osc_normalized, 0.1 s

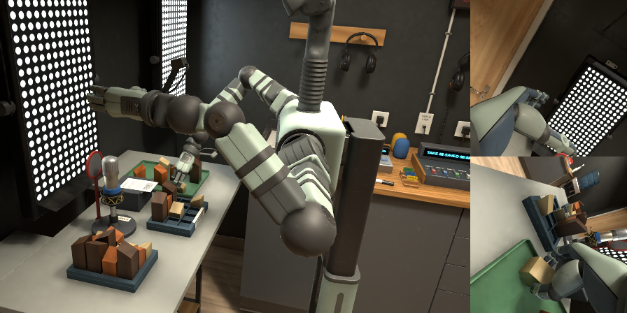R 466 -228 42, 31 -4 -95, 13 99 0, 43, tips 13 12 104, 20 68 105, 5 66 106, -8 34 55. L 472 309 515, 45 -89 -9, -90 -44 -4, 81, tips 13 10 103, 18 -89 104, 3 -89 105, -11 -90 102. Base. Camera 174 1060 710, 6 -92 -38, -99 -10 7

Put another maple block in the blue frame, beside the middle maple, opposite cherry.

[0.000, 0.000, -0.003, 0.000, 0.000, 0.000, 0.16, 0.000, 0.012, 0.000, 0.000, -0.009, 0.000, 0.000, -0.014, 0.000, 0.000, 0.000, 0.000, 0.000, 0.000, 0.000, 0.000, 0.000, 0.000, -1.00, 0.000, 0.000, 0.000, 0.000, 0.000, 0.000, 0.000, 0.000, 0.000, 0.000, 0.000, 0.000, 0.000, 0.000, 0.000]
